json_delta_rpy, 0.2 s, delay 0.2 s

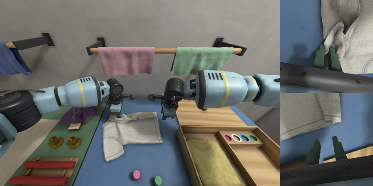R 548 -130 68, 21 0 -98, 98 -2 21, 29. L 579 125 18, -3 1 -100, -100 1 3, 10. Base. Head 0 38. Camera 214 0 480, 79 0 -61, 0 -100 0

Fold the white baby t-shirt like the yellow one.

{"left": {"position": {"x": 2.4, "y": 0.0, "z": -0.2}, "rotation": {"roll": 0.0, "pitch": -0.7, "yaw": -0.1}, "grip": 0.07}}
